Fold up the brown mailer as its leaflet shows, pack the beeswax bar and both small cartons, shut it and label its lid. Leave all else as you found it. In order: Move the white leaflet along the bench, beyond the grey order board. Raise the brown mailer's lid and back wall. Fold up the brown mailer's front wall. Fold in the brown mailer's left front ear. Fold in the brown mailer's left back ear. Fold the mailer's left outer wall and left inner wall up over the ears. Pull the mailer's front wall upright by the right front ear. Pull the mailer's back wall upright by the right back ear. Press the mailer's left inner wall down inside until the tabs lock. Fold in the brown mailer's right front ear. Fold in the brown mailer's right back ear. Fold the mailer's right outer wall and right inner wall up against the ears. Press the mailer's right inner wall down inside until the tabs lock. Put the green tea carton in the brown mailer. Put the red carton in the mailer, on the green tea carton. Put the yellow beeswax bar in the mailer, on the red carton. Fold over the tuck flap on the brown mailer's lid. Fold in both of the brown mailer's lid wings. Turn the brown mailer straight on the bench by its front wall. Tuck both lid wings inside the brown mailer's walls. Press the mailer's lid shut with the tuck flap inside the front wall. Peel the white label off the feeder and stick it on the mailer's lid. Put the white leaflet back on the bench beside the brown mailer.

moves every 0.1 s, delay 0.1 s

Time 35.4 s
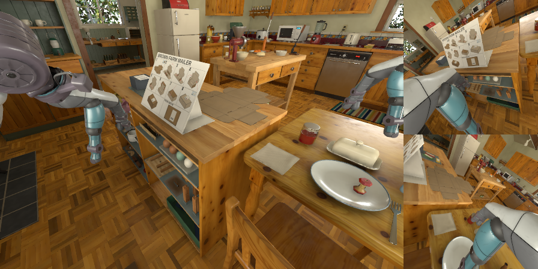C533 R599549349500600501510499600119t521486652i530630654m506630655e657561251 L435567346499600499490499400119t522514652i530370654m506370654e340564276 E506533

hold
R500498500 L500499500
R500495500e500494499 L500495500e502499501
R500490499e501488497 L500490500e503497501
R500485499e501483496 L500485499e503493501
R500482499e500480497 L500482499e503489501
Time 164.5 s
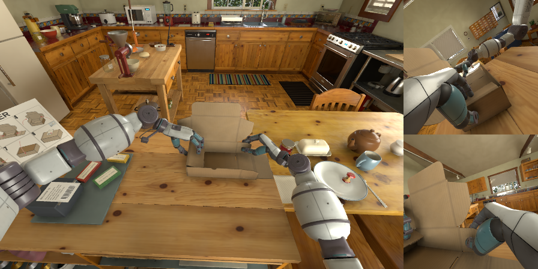C541 R548651402422556530504456590000t523550652i529571654m506563653e593649251 L483649388530595499405530504042t522471653i530411654m506407654e370598309 E509541

L499503501501500508500t500497500
L498503501500500507500i500504499
L497502501500500506500
L497502501500500506500
L497502501500500505500
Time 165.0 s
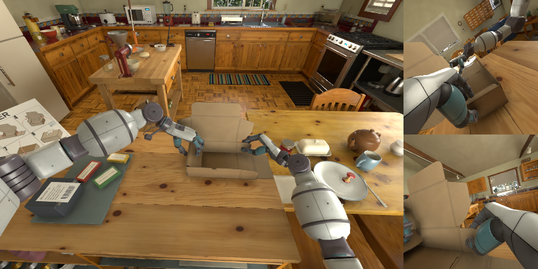C541 R548651402422555530504456590000t523549652i529571654m506563653e593649251 L481650388517599500402517504036t522468653i530413654m506411654e371595312 E509541

L498501501500500503500
hold
hold
R500500501 L500501501
Rt496522491i501484494
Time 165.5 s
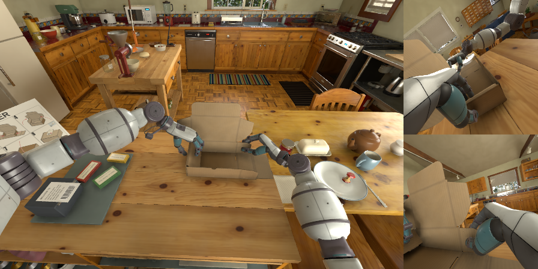C541 R548651402422555530504456590000t523549652i529571654m506563653e593649251 L481650388513599500401513504036t522468653i530413654m506411654e371593313 E509541

R500501501
L499500500
Lt500498500i500505500m500502500
hold
Lt500498500
Li500505499
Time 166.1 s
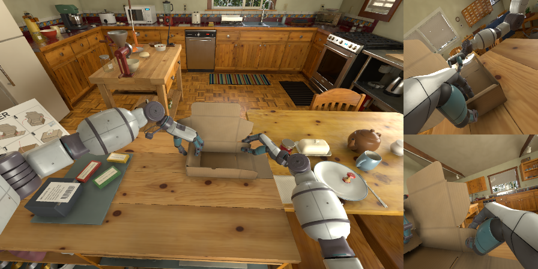C541 R548651402422556530504457590000t523549652i531571654m506563653e593649251 L481650388513599500401513504033t522467653i530414655m506413654e371593313 E509541

L499501499
hold
hold
Lt500498499i500506499m500503499
hold
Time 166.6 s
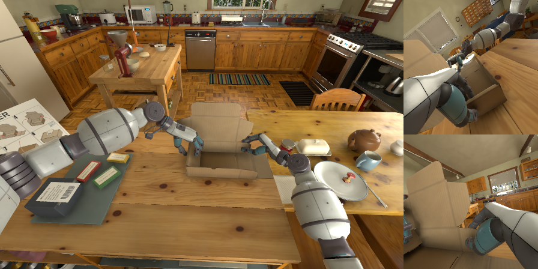C541 R548651402422556530504457590000t523549652i531571654m506563653e593649251 L481650388513599500401513504031t522466653i530415655m506413654e371593313 E509541

hold
Lm500501500
Rt495522490m501489493
R501500500500500500500t497511496i499492497m500494497
R501500499498500500500t500500501i500499500m499500500
R500500499497500500500t500499500i500501500m500501500 L500500501
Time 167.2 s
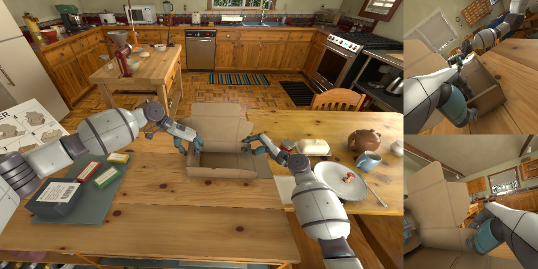C541 R548651402422556530504457590000t523549652i530571654m506563653e593649251 L481650388513599500401513504028t522464652i530416655m506415654e371593312 E509541

R500500500497500500500
R500500500496500500500t499499499i500501499m501501499 Lt499499500m500501500
R500499500496500500500
R508492500494500500500t499495500i500505500m500505500 L501501500
R522482501490500501500t498489501i500509501m499513501 L501501500t500498500m500501500
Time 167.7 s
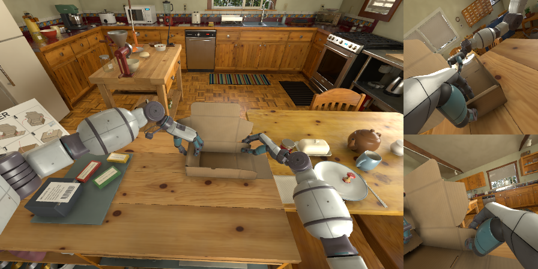C541 R548651402422557526504463593002t523547652i530573654m507565653e596648251 L481650388514599500401514504028t522465652i530417654m506416654e371593313 E509541

R533474502488500501500t498487501i500512501m499515501
R535473501486500500500t499488501i500511501m500515501 Lt500497500
R527473493488500498500i499506500
R512474480492499494500i499502500m500505500 Lt501495499i500504499
R498477466495498490500i500499500 Lt501494499m500501500
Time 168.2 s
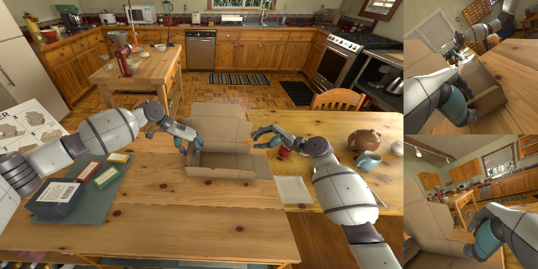C541 R562639401422562514504483598033t521532653i530588655m506584654e609638256 L481650388514599500401514504028t522466653i530418654m506416654e371593313 E509541

R489476458497497487500i500498500 Lt501493498i500505499
R483478456498497486500 Lt501492498i500506499m500502499
R478480459499497486500 Lt501492498i500507499m500503499
R470485466501497487500 Lt501492498
R460492475504498487500 Lt501490498i499508498
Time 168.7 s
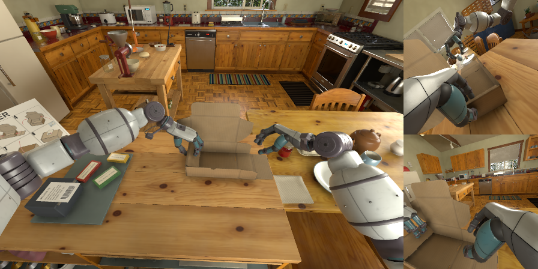C541 R557629380438578509498488599035t521530653i530586655m506585654e622632247 L481650388514599499401514504025t522464652i530419654m506417654e371593313 E509541

R451498482506498488500 Lt501489498i499508498m500502500
R446500487507499488500
R445501489508499488500 Lt501493499m500502500
R444502489509499488500 Lt500496499i500506499
R444502489509499488500 Lt500498499i500504499m500501500
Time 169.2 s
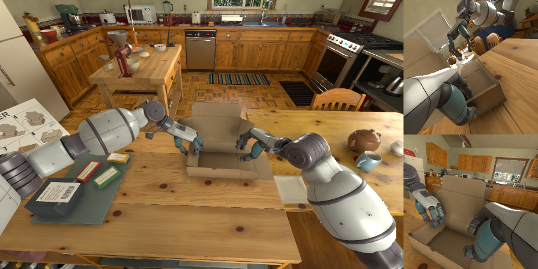C541 R533627370457589517493478597035t521530653i530586655m506585654e616637249 L481651388514599499401514504020t522460652i529421654m506419654e372593313 E509541

R444503489509500488500 Lt500499500i500502500m500500501
R445503490508500488500 Lt500501500m500499500
R445505492507500489500 Li500501500m500499500
R446507497506499492500 Lt500501500
R447511502503499496500
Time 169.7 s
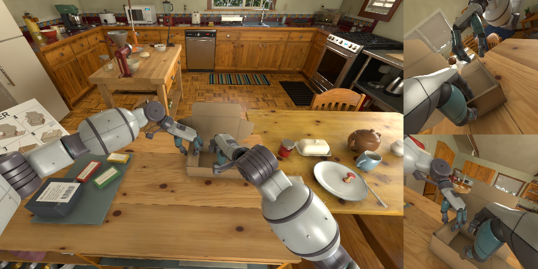C541 R505629366476592531487465593035t521530653i530586655m506585654e595646256 L481650388514599500401514504023t522463653i529421655m506419654e372593313 E509541

R453515505 Lt500501500
R462518506500500499500 Li500501499
R476516505
R489508502 Li500501500
Re502499500 Lt500498500i500502500
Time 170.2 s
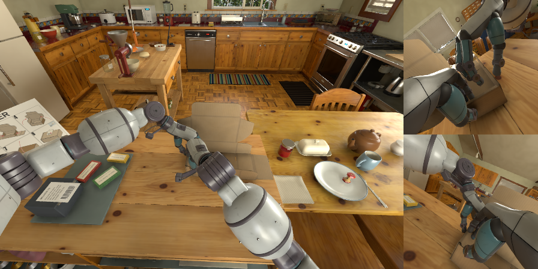C541 R484637368480592533485464592035t521530653i530586655m506585654e577651260 L481650388514599499401514504025t522465653i529421654m506419654e372593313 E509541

Lt500496500i500504500m500501500
Lt500497500
Li500503499
Lt500499499i500501499
Lm500499500
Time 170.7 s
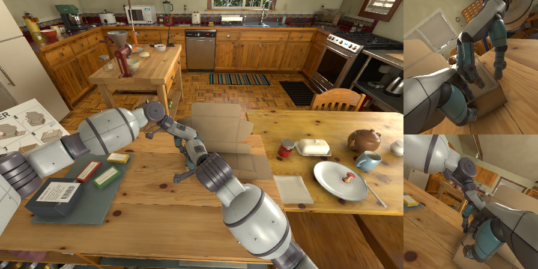C541 R483637368480592534485463592035t521530653i530586655m506585654e577651260 L481650388514599499401514504023t522464653i529422655m506419654e372593313 E509541

R499505500500501500500 Lt500501500i500501500
R497512499500502500500 Lt500499500
R496515499500502500500 Lt500497500i500503500
R498512500 Lm500501500
R499508500 Lt500498500i500502500
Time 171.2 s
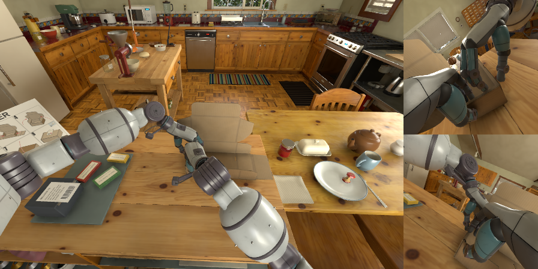C541 R482641368480592534487463592035t521530653i530586655m506585654e576653258 L481650388514599499401514504025t522465653i529421655m506418654e372593313 E509541

R500508500 Lt500499500
R500510500 Lm500499500
R500513501 Lt501500500i500501499
R500515501 Lt501500500
R500516502i500498500
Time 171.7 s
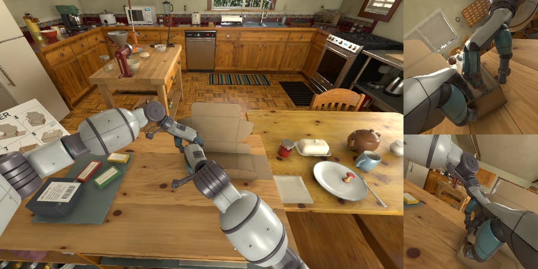C541 R482643368480591536487461591036t521530653i530587655m506585654e576654256 L481651389514599500401514504025t521465653i529421655m506418654e372593313 E509541

R500516502i500497500
R500517503i500495500
hold
Ri499493500 Lt501498499
Lt501497499
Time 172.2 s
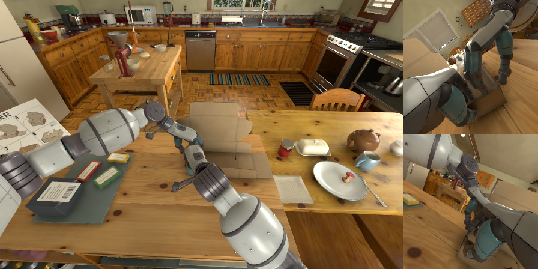C541 R482643368479590538487459590037t521530653i531590655m506585654e576654255 L481651389514599500401514504026t521466653i529421654m506418654e372594314 E509541

Ri499492500 Lm500501500
Ri499491499 Lt501495499i500503500
R501512503496500498500i499491499 Lt501494499i500504500m500502500
R501505502497500499500i499490499
R500498502498500499500 Lt501496500i500503500
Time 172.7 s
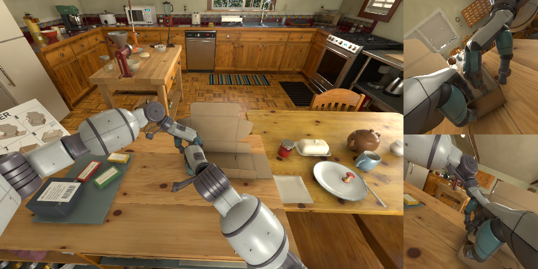C541 R482643368479590538487459590036t521530653i530589655m506585654e576654254 L481651389514599500401514504025t521465653i529421655m506419654e372594314 E509541

R500492501499501499500i499490498 Lt501498500i500502499m500499500
R500491499 L500505502500501503500t500499500i500501499
R500494499500500500500i500502500 L500512501501501506500
R501499500i501506501 L500518501501501509500t499500500
Ri501506501 L499521500500502510500i500501500
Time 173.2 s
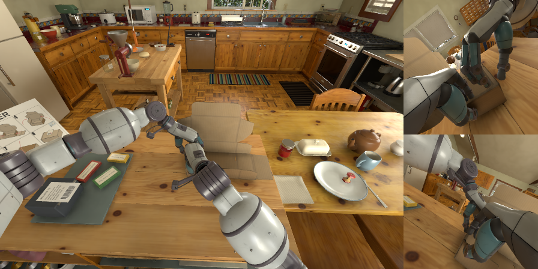C541 R482639367479590539488458590031t521530653i529579654m506585654e576654255 L481652389510600500401510505024t522464653i530421654m506418654e373593314 E509541

L498516501500501507500t500501500
Ri500502500
hold
Li500501500
Lt500499500
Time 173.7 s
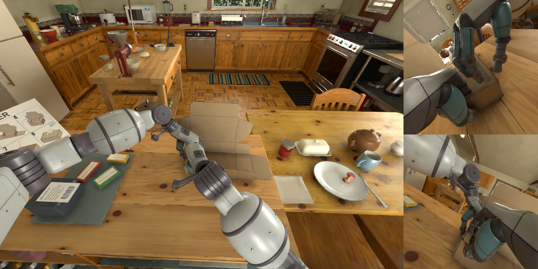C541 R482640367479590538488459590035t521530653i530585654m506585654e576654255 L480658389500600500400500506026t522466653i530420655m506418654e375593316 E509541

hold
hold
L500501497
hold
L500501498
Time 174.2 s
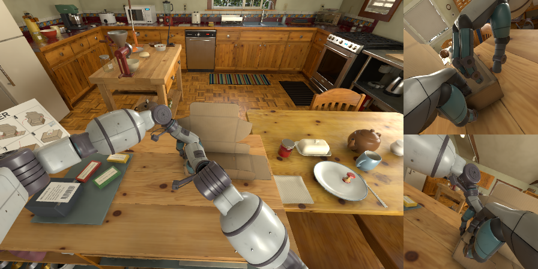C541 R482640367479590538488459590035t521530653i530586654m506585654e576654255 L480658388500600500400500506027t522467653i530420655m506418654e375593316 E509541

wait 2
L499501501
L498501502t501492498i500505498m500502499
L498502502t502482495i500512496m500505498
L498502502t503472491i500518494m500508497
Lt503471490i500519494m500508497
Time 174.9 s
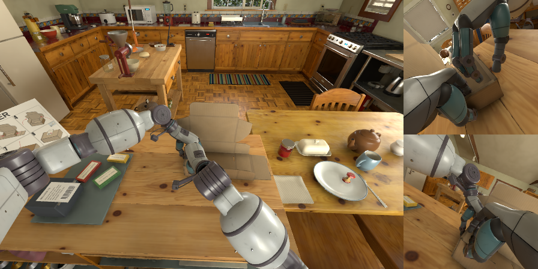C541 R482640367479590538488459590035t521530653i530586654m506585654e576654255 L480658388500600500400500506024t522465653i530421654m506419654e375593316 E509541

hold
Li499519494
L500500500i499518494m501507498
Li499517494
hold
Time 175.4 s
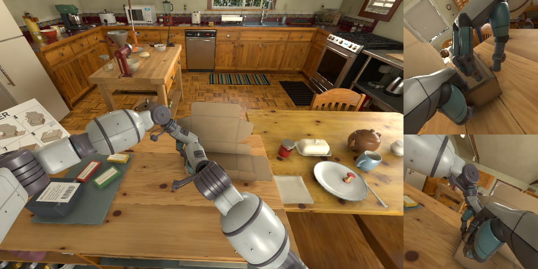C541 R482640367479590538488459590035t521530653i530586654m506585654e576654254 L479658389501600500400501506011t522457651i530426653m506424652e375593315 E509541

Lt502482494i499515495m500505499
hold
Lt502481493i500517494m500506498
Lt503479492i500518493m500507497
hold
hold
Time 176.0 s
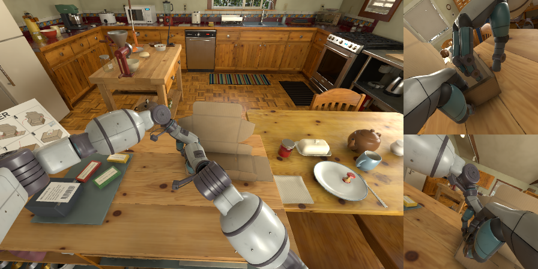C541 R482640367479590538488459590035t521530653i530586654m506585654e576654254 L479658389500600500400500506004t522452651i529429653m506427652e375593316 E509541

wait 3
L499499500
hold
Lt503479492m500508497
hold
hold
R500501501498501500500
R499504503496503499500
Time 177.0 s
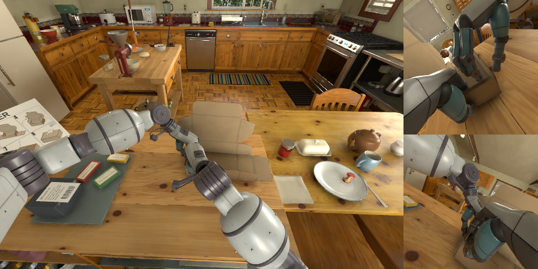C541 R482640367479590538488459590035t521530653i530586654m506585654e576654254 L479658389500600500400500506004t522453651i529429653m506428653e375593315 E509541

R499506503496503499500
R499507501
R500507500
R501509499
R501511499
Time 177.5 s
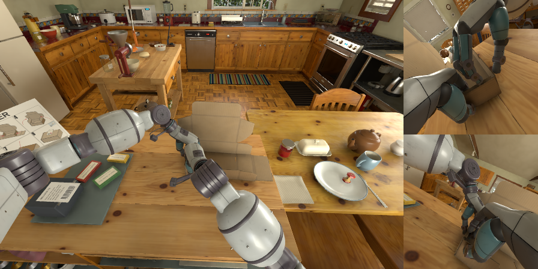C541 R482642368481592535490462592035t521530653i530587654m506585654e573654255 L479658389500600500400500506004t522453651i529429653m506428653e375593315 E509541

R500513500499500499500i500498500
R500514501i500496500
R500515501 Lt503479492m501508496
R500515501i500495500
R500516501i499494500
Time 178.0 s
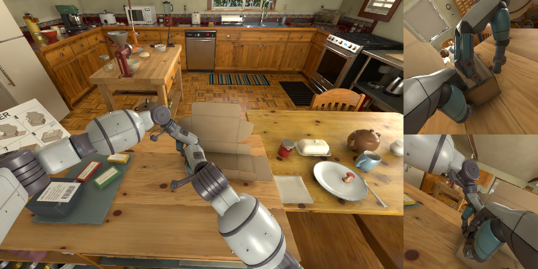C541 R482642368480590538491460591036t521530653i530589655m506585654e574655254 L479659389500600500400500506004t521453651i529429654m506428653e375593316 E509541

Ri499493500
hold
Ri500492500
Ri500491499
Ri500490499
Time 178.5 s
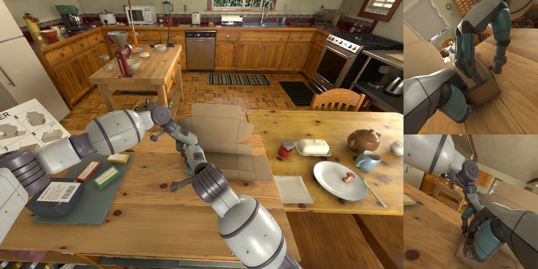C541 R482643368480590539491459591037t521530653i530589655m506585654e574655253 L479659389500600500400500506004t521453651i529429654m506428653e375593316 E509541

R499517502 Li500517493m500509495
R500508502494500498500i499490498
R503492502492500497500i499489498
R511479500492501497500 L498498501
R523473495494502499500i500494499 L493497502
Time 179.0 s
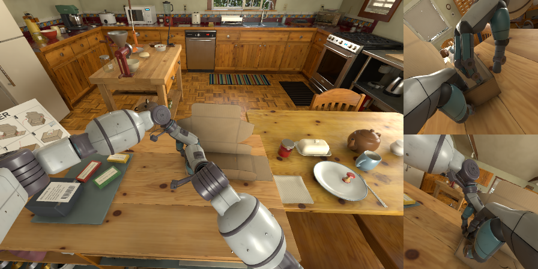C541 R483641367481592535490462592034t521530653i530584655m506585654e573655255 L479658389500600500400500506004t521453651i529430654m506428652e375593316 E509541

R535478489496503500500i500505501e520493503 L488499501
R543483486497505500500i500507501e526495494 L486500500
R545485485497505500500e527496489 L485500501
R545487486498505501500i500503500e527495486 L485499502
R546492486498505501500e529496482 L487501501
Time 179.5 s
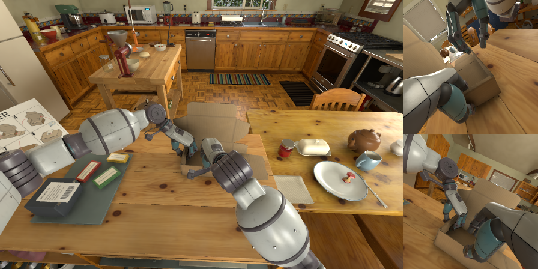C541 R501630362483594530496469595034t521530653i529584655m506585654e583652255 L473657389500600500400500506004t521453651i529429654m506428652e372592314 E509541

R547497484497505501500e530496477 L491502501
R547501483497505502500e531495472
R547506482497504502500 L498500500
R536508485497503502500
R518504493
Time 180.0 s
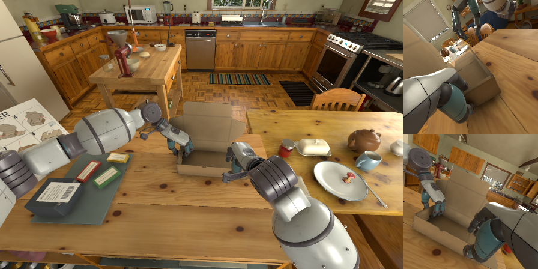C541 R525629353482594528505473596035t521530653i529585654m506585654e599649242 L469657390500600500400500506004t521453651i529429654m506428652e370591312 E509541

L500501500
hold
Lt503480493m501510495
hold
R501500499
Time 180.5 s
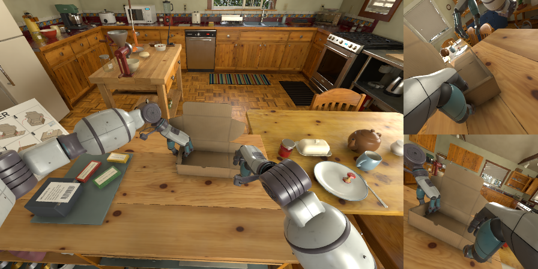C541 R530630351482595527507474596035t521530653i529585654m506585654e602649238 L469658390500600500400500506004t521453651i529429654m506428652e370591312 E509541

R500500499
R500500499 L500500500
hold
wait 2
Rt500495501i500507502m500496498
Rt499482502i497521503m501480484
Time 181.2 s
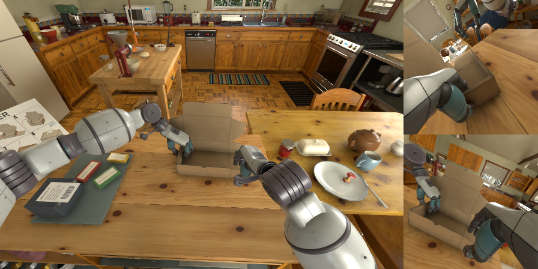C541 R530630351482595527507474596035t521530653i529585654m506585654e602649238 L469657390500600500400500506004t521453651i529429654m506428652e370591312 E509541

Rt500467501i494534500m502471463
Rt500464498i493533497m502475452
Rt501474497i495522496m502491462
Rt501486497i498510497m501498481
Rt500495499m500498492
